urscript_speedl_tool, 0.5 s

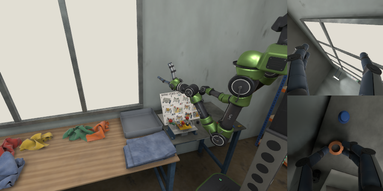R 603 907 1527, 7 100 3, 71 -3 -70, 31, tips 0 -23 145, 12 25 146, -12 24 146. L 147 353 1066, -58 -62 53, -46 79 41, 126, tips 0 75 145, 12 -74 147, -12 -74 147. Base. Camera 924, 0 45 89, 100 1 0

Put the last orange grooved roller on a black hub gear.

speedl(in_tool([0.001, 0.023, -0.047, 0.00, 0.00, 0.05]), a=5) # right
rq_move(223) # right
set_thumb([0.000, -0.005, 0.001]) # right
set_index([0.000, 0.003, 0.001]) # right
set_middle([0.000, 0.004, 0.001]) # right
speedl(in_tool([0.000, 0.000, 0.000, 0.00, 0.00, 0.00]), a=5) # left
rq_move(0) # left
set_thumb([0.000, 0.000, 0.000]) # left
set_index([0.000, 0.000, 0.000]) # left
set_middle([0.000, 0.000, 0.000]) # left
set_base([0.000, 0.000, 0.000])
